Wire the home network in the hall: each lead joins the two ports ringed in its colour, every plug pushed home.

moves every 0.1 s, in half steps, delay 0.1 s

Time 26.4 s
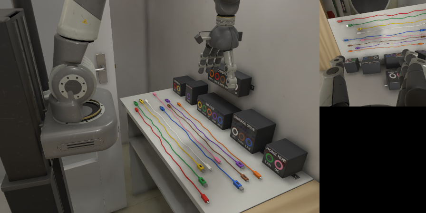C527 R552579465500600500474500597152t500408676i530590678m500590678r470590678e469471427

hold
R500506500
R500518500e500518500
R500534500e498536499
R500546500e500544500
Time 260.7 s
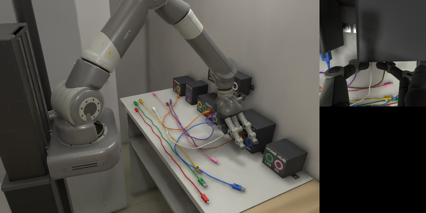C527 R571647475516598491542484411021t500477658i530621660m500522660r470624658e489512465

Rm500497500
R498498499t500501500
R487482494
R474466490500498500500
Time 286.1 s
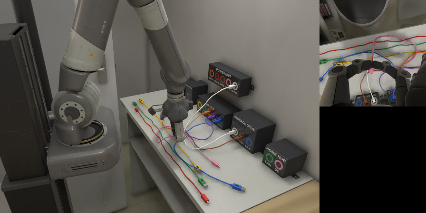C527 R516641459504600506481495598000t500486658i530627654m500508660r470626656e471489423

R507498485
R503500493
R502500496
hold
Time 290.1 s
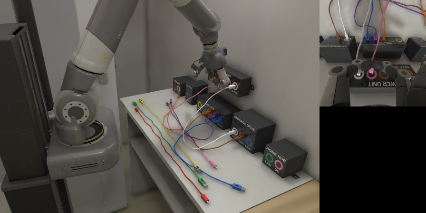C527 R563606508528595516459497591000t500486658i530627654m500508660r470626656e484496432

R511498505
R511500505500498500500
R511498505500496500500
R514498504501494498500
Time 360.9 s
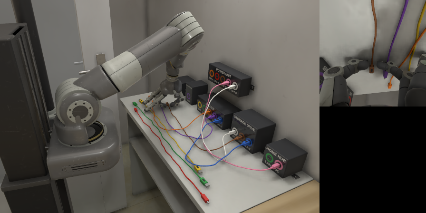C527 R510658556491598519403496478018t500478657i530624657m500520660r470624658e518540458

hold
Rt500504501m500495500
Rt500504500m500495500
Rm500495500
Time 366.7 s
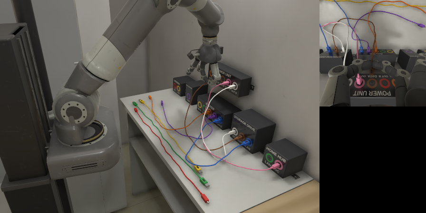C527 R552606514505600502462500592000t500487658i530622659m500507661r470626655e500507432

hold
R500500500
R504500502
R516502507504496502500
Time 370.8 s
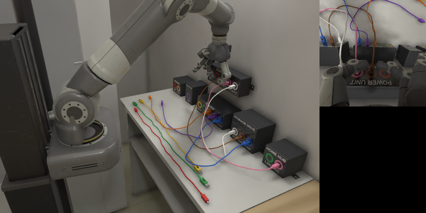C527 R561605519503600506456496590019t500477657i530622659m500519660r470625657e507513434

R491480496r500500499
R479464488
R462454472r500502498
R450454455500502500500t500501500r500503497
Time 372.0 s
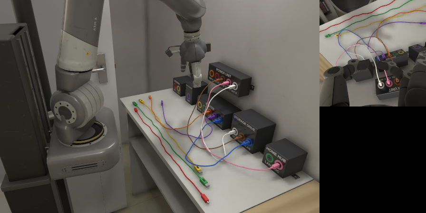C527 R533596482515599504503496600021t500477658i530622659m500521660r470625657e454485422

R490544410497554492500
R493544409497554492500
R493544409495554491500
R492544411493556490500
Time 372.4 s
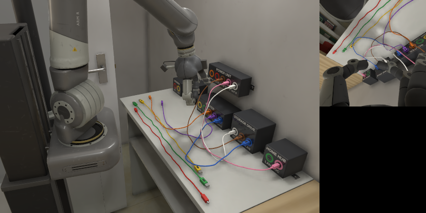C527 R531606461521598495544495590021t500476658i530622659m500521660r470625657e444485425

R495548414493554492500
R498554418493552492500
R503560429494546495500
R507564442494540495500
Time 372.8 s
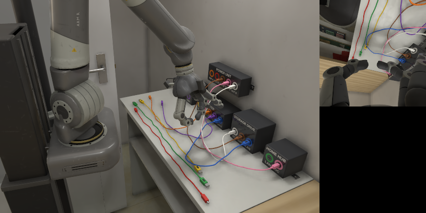C527 R530618443522596482576496565021t500476658i530622659m500521660r470625657e452485421

R513574451494536495500
R519582463493534497500
R520582474493526497500
R520574480495516496500
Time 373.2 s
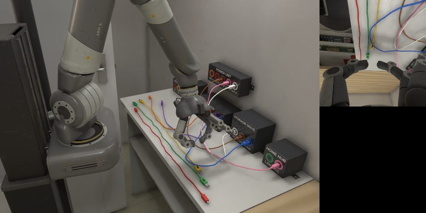C527 R534635434517594472590496544021t500476658i530622659m500521660r470625657e476491414

R513554486497508497500
R510536492
R509524495
R503514497
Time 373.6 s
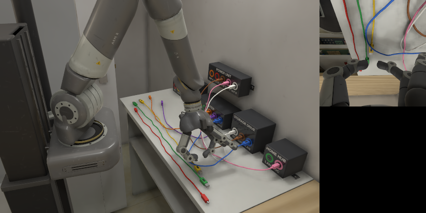C527 R536645431517594470592496540021t500476658i530622659m500521660r470625657e487496414

hold
R500500500500500500500
R502500501
hold
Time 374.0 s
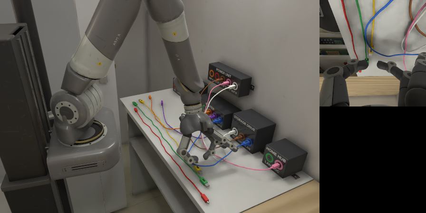C527 R536645431518594470592496540021t500476658i530622659m500521660r470625657e487497414

hold
R500496500t500501500i500502498m500499500
R496478505t500502499m500497499r500499501
R490458513500498500500t500506498i500499500m500491496r500496504
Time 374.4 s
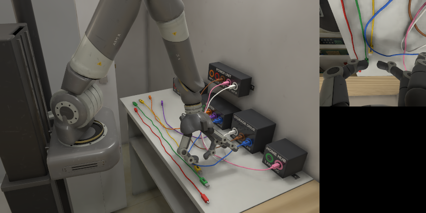C527 R536643432518594470591496540020t500477658i530622660m500520660r470625657e485496414

R483446534500488500500t500502499i500503497m500497498r500499501
R475444555502476501500t500500501i500505496m500502501r500501499
R469454574501460503500t500499501i500505496r500502498e441476515
R465468587501446503500i500504496e452482514
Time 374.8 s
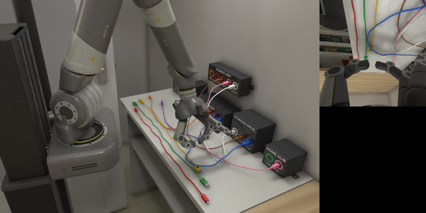C527 R531632443523594475582495557016t500479658i530623658m500518659r470623659e471489417

R464478594503438503500r500502498
R463484593503432503500i500502498r500503497
R462486590503428503500i500503497
R463490586503426503500
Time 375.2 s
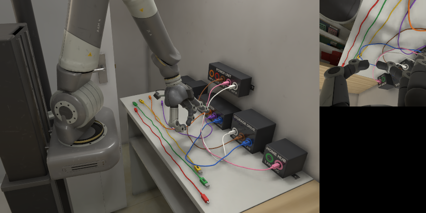C527 R523627464530595489544496590017t500479658i530622660m500519660r470622659e462487421

R463496582502426505500i500504496
R463500578502426505500e503500493
R462502575502426505500i500503497e519504487
R461504572502426505500e537508482
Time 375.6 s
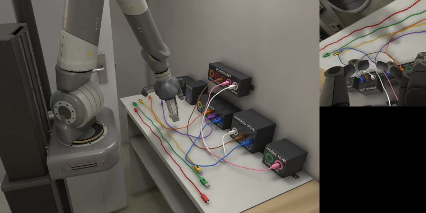C527 R514627482528596507488497599017t500479658i530621660m500519660r470622659e461487420

R462506570502426505500e556514479
R462506570500426504500i500503497e572522477
R461504572500426504500e583530481
R461504572498428504500i500503497e592538487
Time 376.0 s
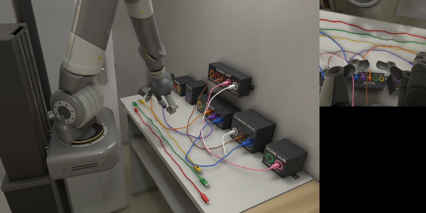C527 R505628498518596519436496577017t500479658i530619662m500519660r470622659e476491416

R459506571499428502500i500503497
R460506574499426502500i500503497
R459506576498426504500i500506494
R456506579497428503500
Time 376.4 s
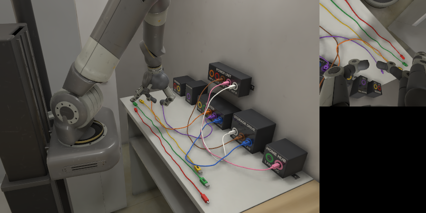C527 R495629514503597524405496530017t500479658i530618663m500519660r470622659e497503419

R454510582497428501500
R450514587498428499500
R448522586498434499500
R447528584498440499500
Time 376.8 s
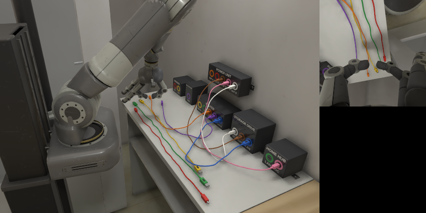C527 R484633533491598519403496477017t500479658i530619662m500519660r470622659e510517436

R446536581500450500500
R447540575500464500500
R453538565501482498500e498544578
R461532553
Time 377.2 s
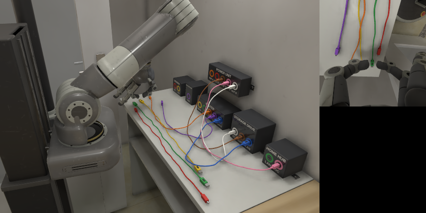C527 R472641550487598515413495450017t500479658i530619662m500519660r470622659e512529456

R472522538
R482514525502500501500
R489508515
R495504506
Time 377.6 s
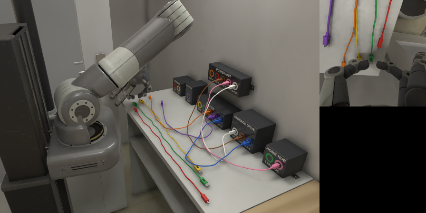C527 R468645556486598515413495450017t500479658i530619662m500519660r470622659e510533464

hold
hold
hold
R500500500
R500504500
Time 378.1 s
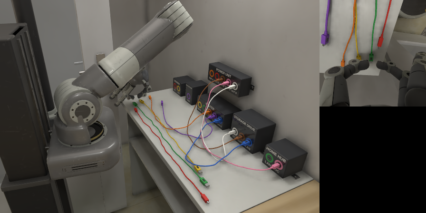C527 R467645556486598515413496450017t500479658i530619662m500519660r470622659e510533464

R502520501
R502538501500502500500
R503546497
R506544492
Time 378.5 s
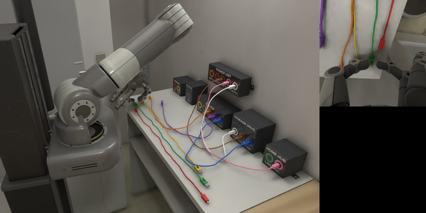C527 R468652556486598515413496451017t500479658i530619662m500519660r470622659e511536466

R506534492
R502522496
R498510499
hold
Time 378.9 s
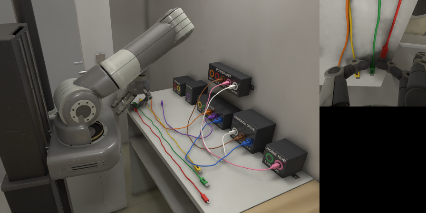C527 R469658555487598516413496451017t500479657i530619662m500519660r470622659e512538467

hold
Rt500504500m500495500r500503498
hold
Rt500504500m500495500
Rt500503500m500495500
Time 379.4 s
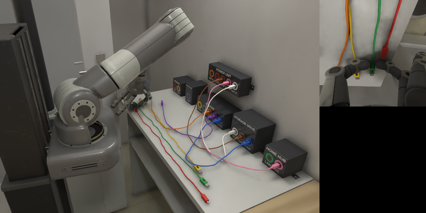C527 R469658555487598516413496451010t500482657i530619662m500515660r470624658e511538467

R500502500t500503501m500495500
Rt500503500m500495500
Rt500504500m500495500
Rt500504500m500495500
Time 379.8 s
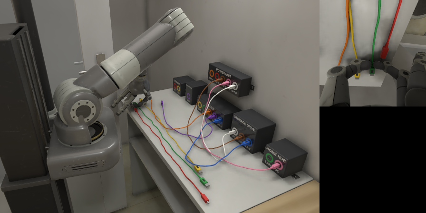C527 R469658555487598516413496451002t500485657i530619662m500510660r470625657e511538467

Rt500499500m500499499
Rt500502499i500504496m500494497r500498502
Ri500503497r500496504
Rt500503499i500503498r500495504
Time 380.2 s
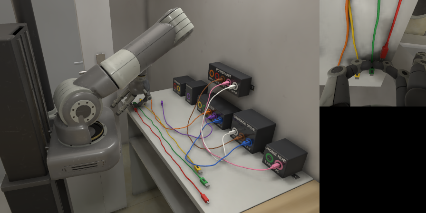C527 R469658555487598515413496451000t500485657i530618663m500508660r470624658e511538467

hold
Ri500507494r500505495
Ri500506494
hold
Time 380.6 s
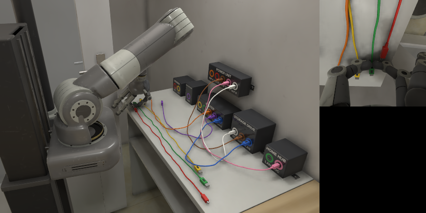C527 R469658555487598516413496451000t500485657i530623659m500508660r470623658e511538467

Ri500503497
Ri500505495
hold
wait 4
R503480499
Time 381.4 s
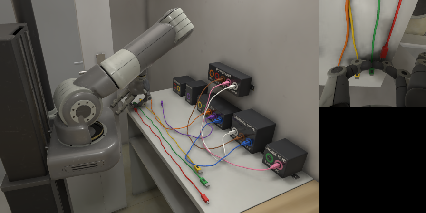C527 R469658555487598516413496451000t500485657i530623658m500508660r470626655e511538467

R508458497500502500500
R525442494500512500500e502468466
R543438488500524500500e503462455
R556442483503538499500e499456449
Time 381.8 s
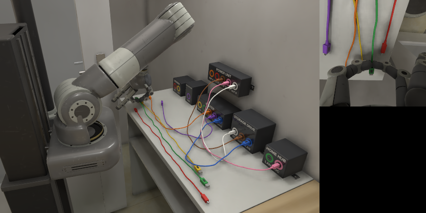C527 R474646554488598517409496459000t500486658i530623658m500508660r470626655e511531460

R564450479503548499500
R566466475503552499500
R568482471501554498500
R566492471501554498500
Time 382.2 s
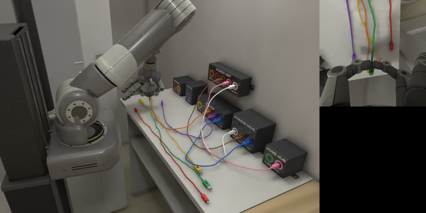C527 R489638549497598522400497498000t500486658i530623658m500508660r470626655e509522450

R561498471503554499500
R560504468501554498500
R560506470502554496500
R559506472502554496500e486482492
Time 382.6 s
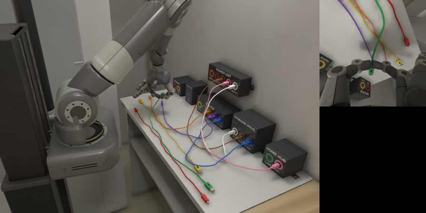C527 R503639542508597522408498539000t500486658i530623658m500508660r470626655e505515446

R560506468501554498500e490486493
R566508466499554497500e486486498
R566510466500554496500e488490501
R569516463500552496500e495496502
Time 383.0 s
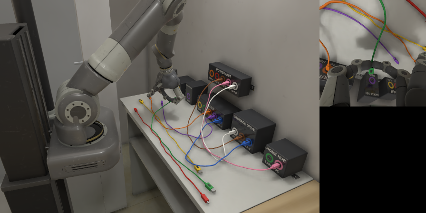C527 R517641535518597517432499574000t500486658i530623658m500508660r470626655e503513445

R570520461501546498500
R563524463501536498500
R555524466499522497500
R538520475499510497500
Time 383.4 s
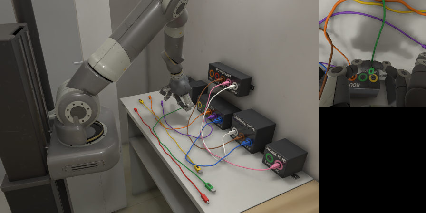C527 R532646526523597512455500589000t500486658i530623658m500508660r470626655e505514444

R523514482
R514510489
R507506494
hold
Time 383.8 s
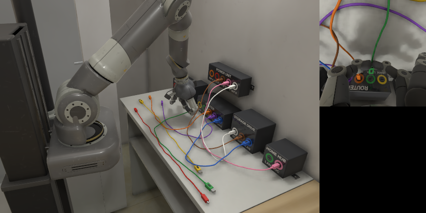C527 R535648524524596511457500590000t500486658i530623658m500508660r470626655e506515444

R500498500500500500500
hold
hold
hold
R515500507505496502500
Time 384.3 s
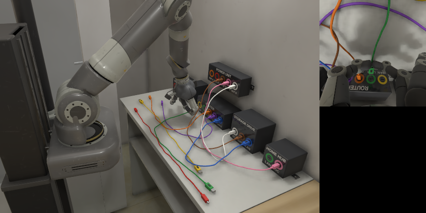C527 R535648524524596511457500590000t500486658i530623658m500508660r470626655e506515444

R529500513509494504500
R532502512
R524502511504498502500
R516500507
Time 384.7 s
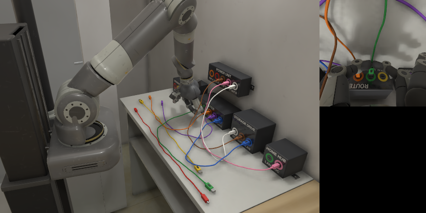C527 R541649526521596516454496589000t500486658i530623658m500508660r470626655e510518441

R512498503
R509498504
R508500506
R508500506500498500500
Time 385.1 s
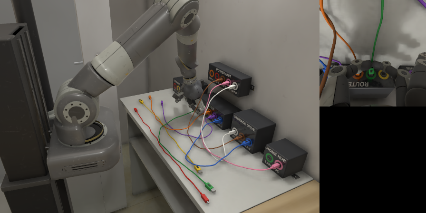C527 R543648527521596517454495589000t500486658i530623658m500508660r470626655e511520441

R509500504
hold
hold
hold
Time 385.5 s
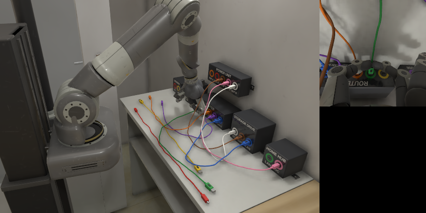C527 R544648528521596517453495588000t500486658i530623658m500508660r470626655e511520441

R507498503
R513498506
R515498507
R519498506
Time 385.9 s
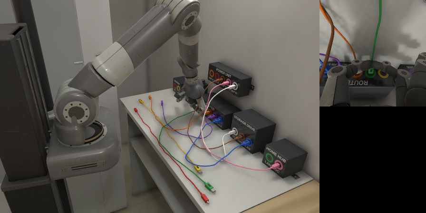C527 R545648529521596516453495588000t500485658i530623658m500508660r470626655e512521442

R519500506
R521500507501498498500
hold
hold
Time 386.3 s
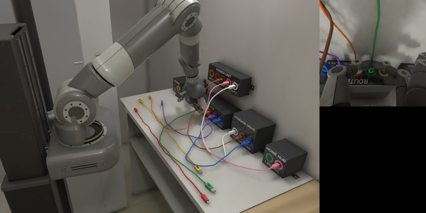C527 R546648529521596516453495588000t500485658i530623658m500508660r470626655e512521442

R517502506
R520502505
R522502505
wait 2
R511502500t500493500i500503497m500512500r500499502
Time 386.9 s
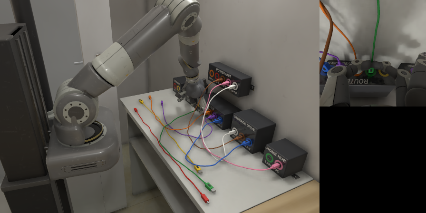C527 R546648529521596516454496589000t500485658i530623658m500508660r470626655e512521443

R502502496t500492500m500514500
R500502496t500491501m500514501
R500502496t500492501m500504500
Rt500494501m500499500
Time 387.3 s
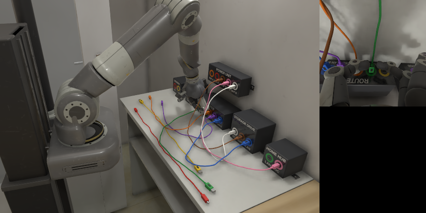C527 R546648529522596517453496588019t500478657i530623658m500521660r470625657e512520442

hold
R499498497
R490484493t500499502e498492486
R476466489
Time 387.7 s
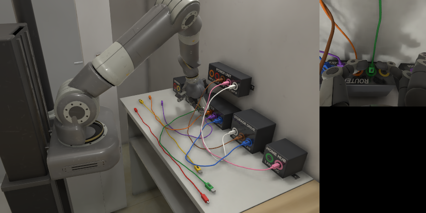C527 R545647528521596517453495588020t500475658i530623658m500519660r470625657e511520440

R453454483t500503500
R433454474
R418462467
R409470463
